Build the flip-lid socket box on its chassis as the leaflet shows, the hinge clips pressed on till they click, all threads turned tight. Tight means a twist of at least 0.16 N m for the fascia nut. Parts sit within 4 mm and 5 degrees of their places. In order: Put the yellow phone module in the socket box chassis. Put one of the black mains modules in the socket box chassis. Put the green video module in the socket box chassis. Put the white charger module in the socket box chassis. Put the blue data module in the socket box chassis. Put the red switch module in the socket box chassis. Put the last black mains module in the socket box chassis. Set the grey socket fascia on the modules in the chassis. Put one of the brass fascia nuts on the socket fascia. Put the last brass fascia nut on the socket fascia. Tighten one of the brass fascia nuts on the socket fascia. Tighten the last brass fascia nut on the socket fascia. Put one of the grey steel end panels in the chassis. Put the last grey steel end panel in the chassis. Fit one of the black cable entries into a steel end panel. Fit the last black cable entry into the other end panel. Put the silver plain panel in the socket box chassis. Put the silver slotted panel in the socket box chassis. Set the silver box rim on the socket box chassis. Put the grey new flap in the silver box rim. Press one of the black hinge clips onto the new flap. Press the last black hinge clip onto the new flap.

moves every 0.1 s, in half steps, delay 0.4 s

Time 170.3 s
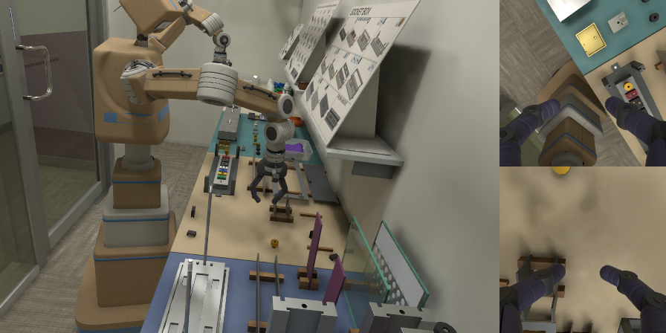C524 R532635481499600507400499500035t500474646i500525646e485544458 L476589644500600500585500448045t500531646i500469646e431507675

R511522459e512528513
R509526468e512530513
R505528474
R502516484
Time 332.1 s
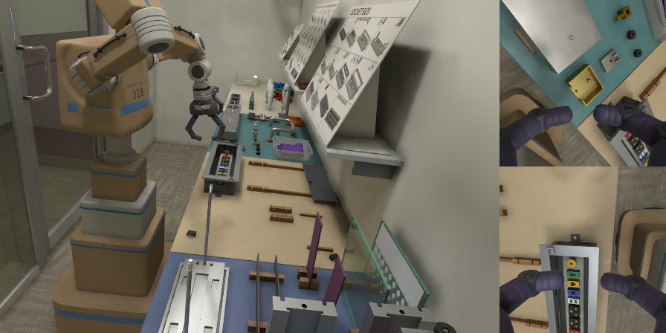C524 R477604523515599500402515513033t500475630i500524631e441519479 L475624670545587478574450455018t500518630i500483630e407556721

R472460483503552512500e477474503 L497502503
R475462486501536508500
R480470487500518504500
R485482491
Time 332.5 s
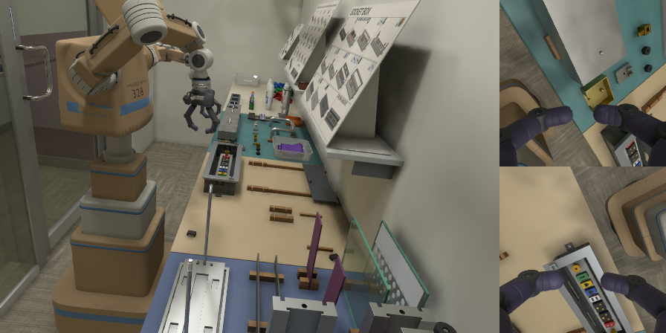C524 R472596521505600500417504555033t500475630i500524631e436514478 L472629677545586476579450465018t500518630i500483630e396561722

hold
hold
hold
hold
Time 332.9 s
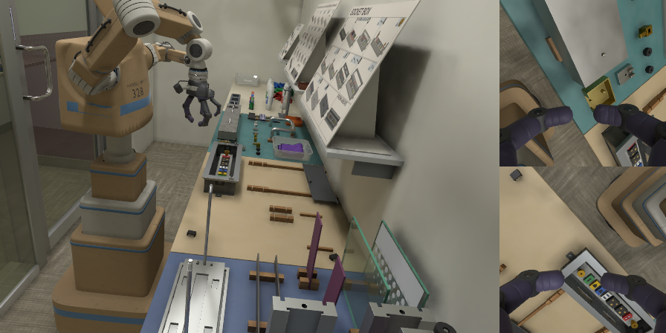C524 R467590518500600500432500573033t500475630i500524631e431510477 L472629678545586477579450465018t500518630i500483630e395561722

hold
R498498496 L498496496
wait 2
R497500497
hold
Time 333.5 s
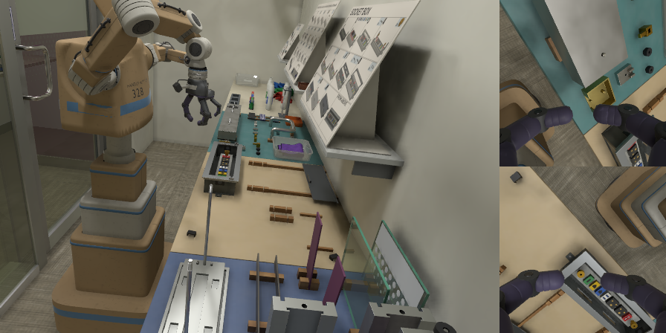C524 R467589518500600500431500573033t500475630i500524631e431509477 L472629678545586477579450465018t500518630i500483630e395561722

hold
B500501494
B502503484
B504505472
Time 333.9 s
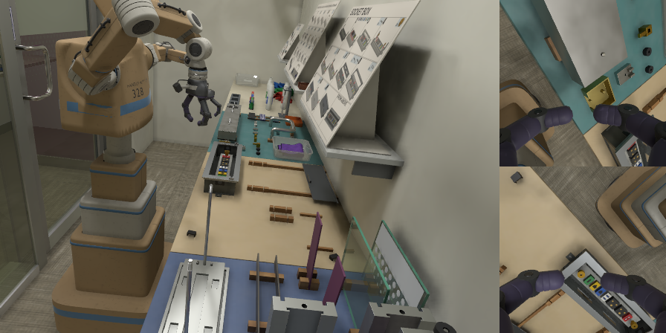C524 R467590518500600500431500573033t500475630i500524631e431509477 L472629677545586477579450465018t500518630i500483630e396561722

B506507461
B508509450
B510511441
B511513433
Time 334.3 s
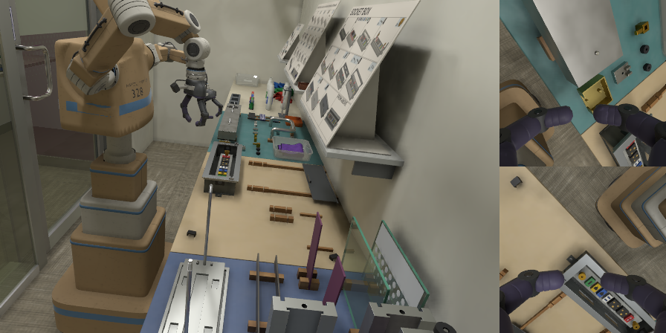C524 R465590516500600500433500575033t500475630i500524631e429509477 L475629675544586475578450462018t500518630i500483630e399561723

B512514427
B512514422
B513514419
B513514419
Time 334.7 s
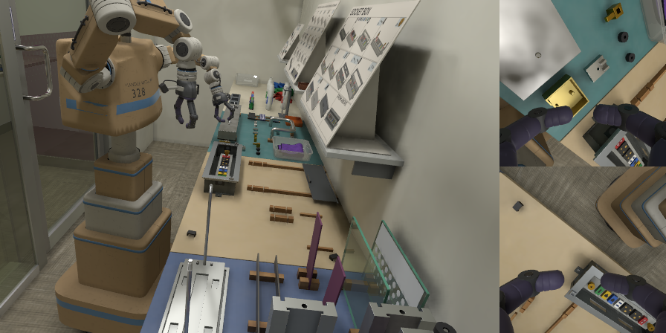C524 R459590508500600500446500584033t500475630i500524631e418509475 L493629664540586469571450451018t500518630i500483630e422561722

B513515420
B512514424
B512513428
B511512435
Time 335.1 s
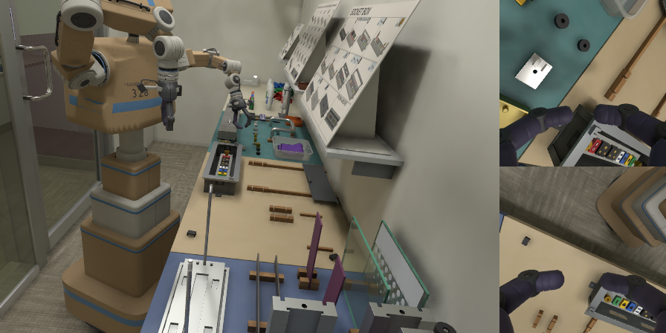C524 R446590498500600500466500594033t500475630i500524631e399509475 L515629642532586461558450436018t500518630i500483630e458561716

B509511442
B508509451
L496496502500500500500 B506507461
B504505472
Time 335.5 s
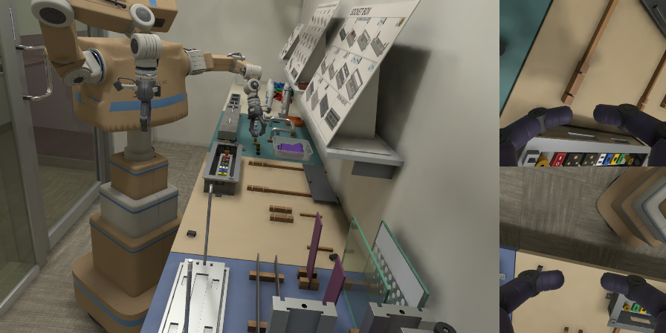C524 R432590492500600500488500599033t500475630i500524631e381509479 L531629617522586455543450425018t500518630i500483630e492561701

B502503485
hold
hold
hold
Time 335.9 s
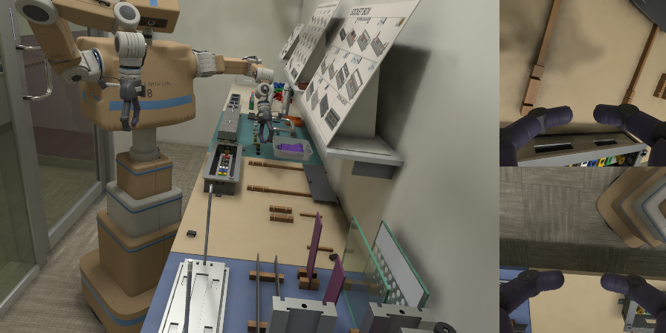C524 R423590489500600500501500600033t500475630i500524631e370509484 L538629600516587452532450420018t500518630i500483630e513561687

hold
L512496493
L525496488499498503500
L536494481498492505500
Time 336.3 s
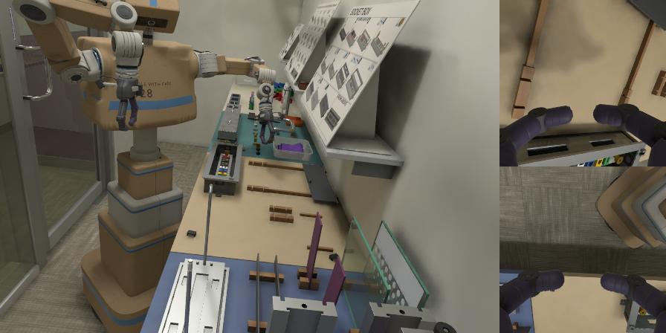C524 R422590489500600500503500600033t500475630i500524631e368509485 L538629598515586452531450419018t500518630i500483630e516561684

L541494479496486510500
L558492472493478516500
L574490466490468523500
L587490460489460531500
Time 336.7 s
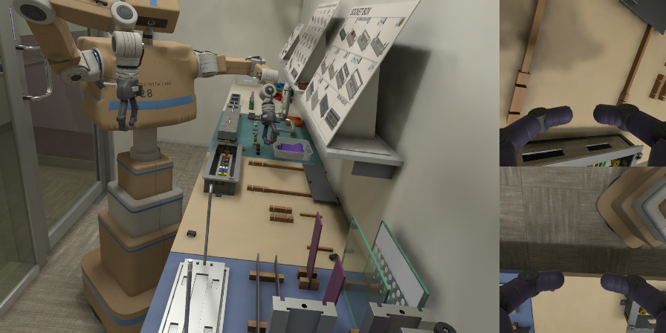C524 R422590489500600500503500600033t500475630i500524631e368509485 L542629597514587452533450420018t500518630i500483630e518560682

L593490458488454535500
L593492458489452537500
L591496459489452537500
L589504459492454538500
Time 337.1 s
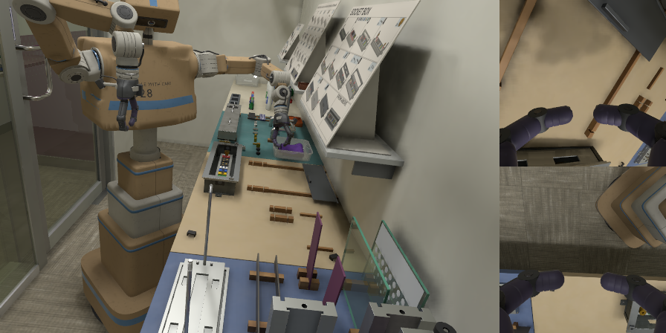C524 R422590489500600500503500600033t500475630i500524631e368509485 L556628590511586450554452431018t500518630i500483630e523557675

L586512463492456538500
L570522470493460531500
L552532479495468526500e507534394
L528538489497476519500e499542418
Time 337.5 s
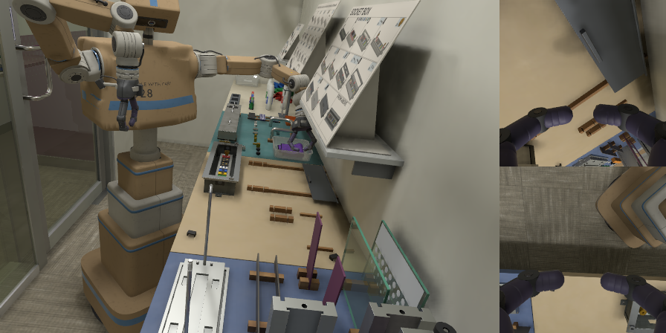C524 R422590489500600500503500600033t500475630i500524631e368509485 L576628581504584446585468457018t500518630i500483630e531554658

L511540495497480514500
L491554506498480516500
L479562511498480516500
L473554513500486511500
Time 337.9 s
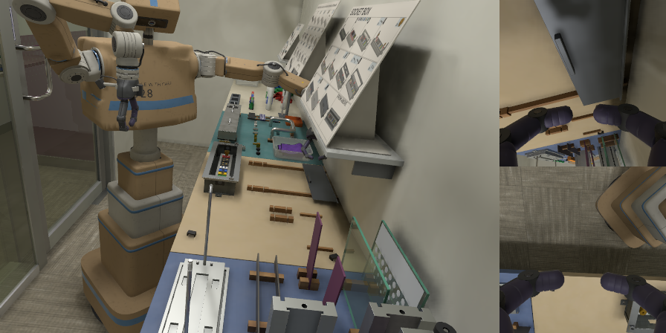C524 R422590489500600500503500600033t500475630i500524631e368509485 L589634575499582443598488481018t500518630i500483630e535559635

L477536512
L483516507500498500500
L491502504
hold
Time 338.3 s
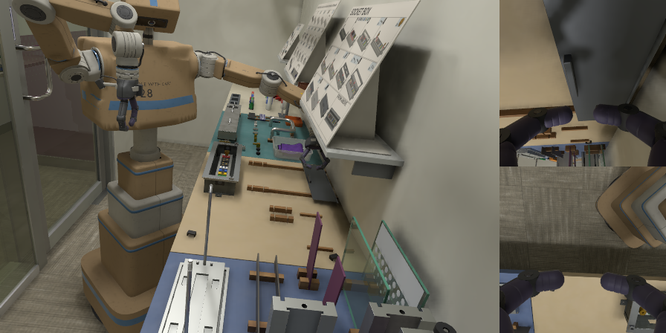C524 R422590489500600500503500600033t500475630i500524631e368509485 L588646576497581441600500495018t500518630i500483630e534568629

hold
hold
hold
hold
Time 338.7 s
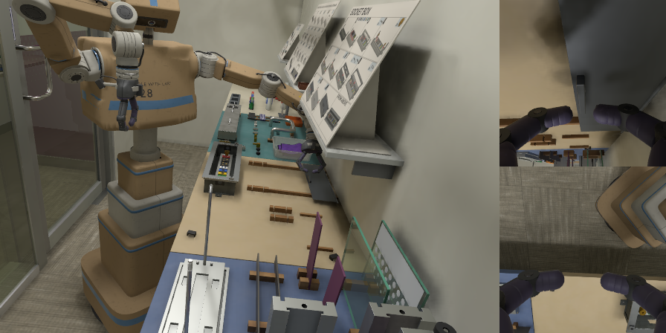C524 R422590489500600500503500600033t500475630i500524631e368509485 L586649577498581441600500497018t500518630i500483630e534570633

L493496499
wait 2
L496496502
hold
L495500498
L494508491
L496514484
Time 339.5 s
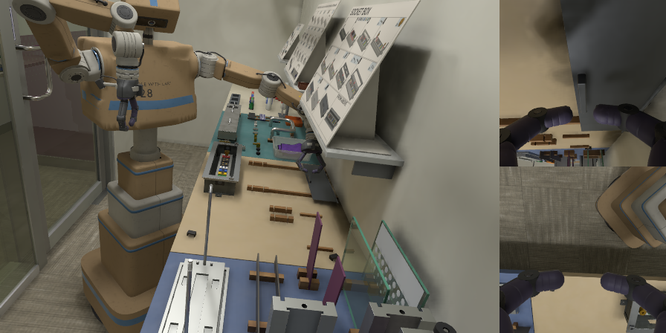C524 R422590489500600500503500600033t500475630i500524631e368509485 L586649577498581441600500496018t500518630i500483630e534570633

L498518484
L496518484
L495512487
L493506492
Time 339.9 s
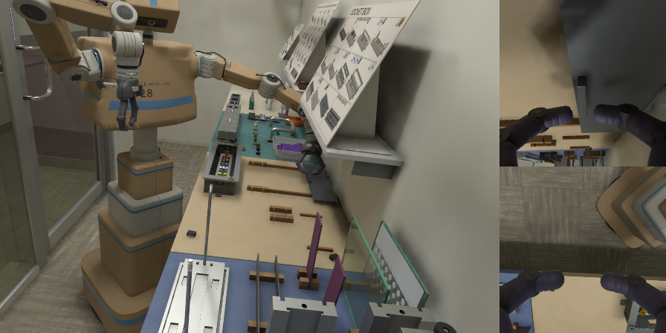C524 R422590489500600500503500600033t500475630i500524631e368509485 L586651576497581441600501496018t500518630i500483630e533571632

L495500498
hold
hold
Lt500495500i500505500
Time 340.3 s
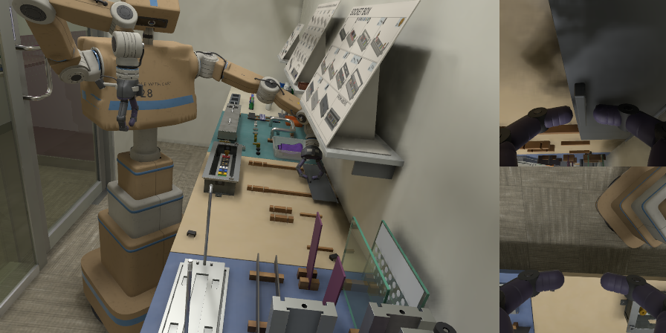C524 R422590489500600500503500600033t500475630i500524631e368509485 L586655572497581441600501496018t500518630i500483630e532575625

hold
hold
Lt500497501i500500499
Li500499500
Lt500497501
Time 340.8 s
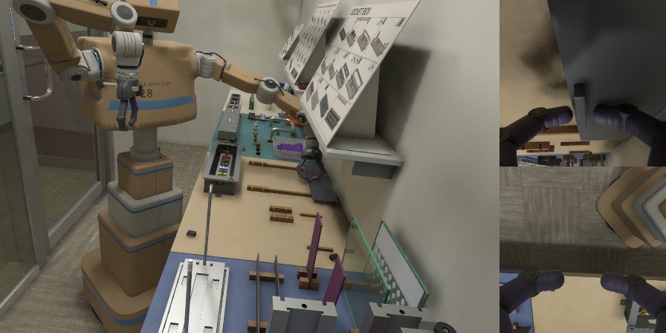C524 R422590489500600500503500600033t500475630i500524631e368509485 L586655572498581441600500496017t500517630i500484630e532576625

Lt500497501
Lt500497500
Lt500499498i500506497
Lt500494494i500515491
Lt500488490i500523484
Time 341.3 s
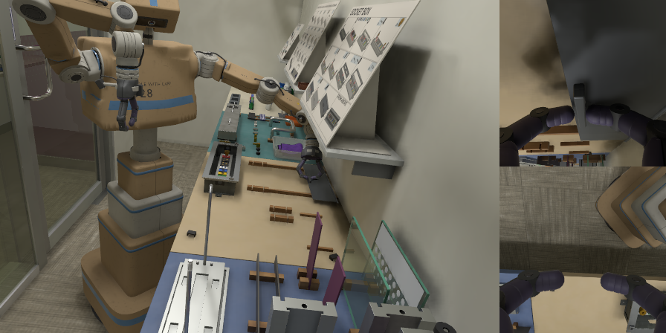C524 R422590489500600500503500600033t500475630i500524631e368509485 L586655572498581441600500496009t500510630i500484631e532576625

Lt500490493i500519488
Lt500492496i500515492
Lt500491495i500517490
Lt500489493i500520488
Lt500488492i500522486
Lt500487490i500524483
Lt500493496i500513493
Lt500499500i500501500
Lt500502500i500498500
Lt500504500i500496500
hold
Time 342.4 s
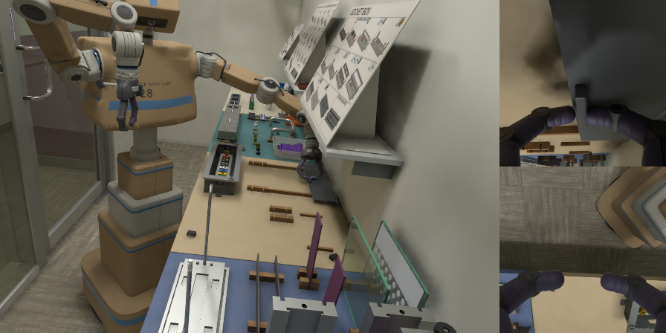C524 R422590489500600500503500600033t500475630i500524631e368509485 L586655572497581441600501496007t500510629i500486631e532576625

Li500499500
hold
hold
L496490506
L494480513
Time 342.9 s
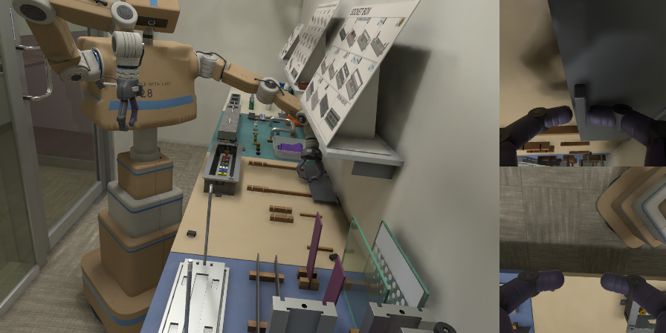C524 R422590489500600500503500600033t500475630i500524631e368509485 L586655572498581441600500496014t500513629i500483631e532576625

L495470519t500503500
L496466521t500503501
L494472517t500503501
L495484509
hold
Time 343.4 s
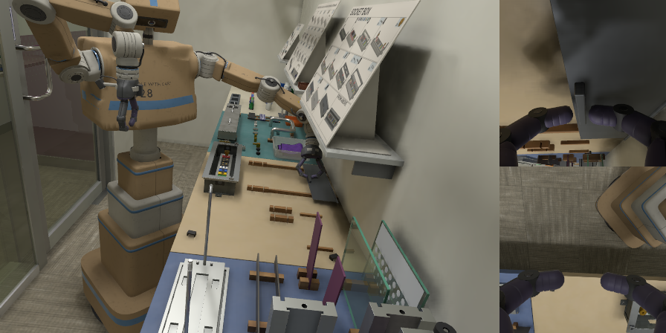C524 R422590489500600500503500600033t500475630i500524631e368509485 L586653574498581441600500497014t500514629i500483631e532574627

Lt500501500
L494494500
hold
hold
